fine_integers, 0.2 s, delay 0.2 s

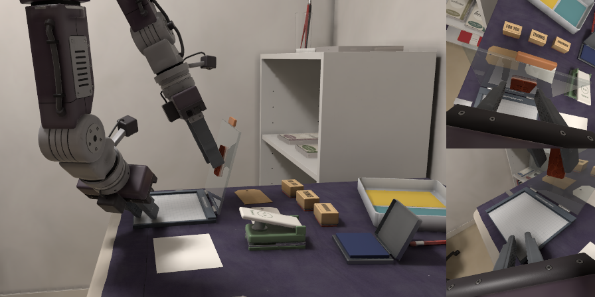R 420 176 24, 32 69 -65, 91 -42 0, 20. L 553 239 103, 41 -7 -91, 6 -99 10, 61. Camera 454 -614 297, 14 97 -20, 99 -14 -1
41991,17607,2405,-21031,-13501,-9748,1972,55329,23896,10256,29868,1235,6415,6052

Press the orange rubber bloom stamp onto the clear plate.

41942,17492,1972,-21136,-13542,-9596,1972,54716,23874,10308,29912,1235,6268,6352
